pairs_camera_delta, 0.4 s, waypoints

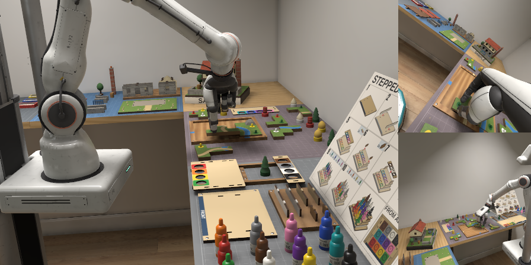R 46 -24 1428, 2 96 29, -4 -29 96, 2, tips 21 49 177, 23 81 178, 9 63 92, -14 60 82, -31 59 74. Base. Camera 464, -5 -95 -30

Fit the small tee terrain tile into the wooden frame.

position x=+0 y=+9 z=+5 rotation rx=+0.1 ry=+0.6 rz=+0.4 grip=-2 thumb thumb_x=+1 thumb_y=+8 thumb_z=-2 index index_x=+1 index_y=-7 index_z=-2 middle middle_x=+0 middle_y=+0 middle_z=+0 ring ring_x=+0 ring_y=+0 ring_z=+0 little little_x=+1 little_y=+0 little_z=+0
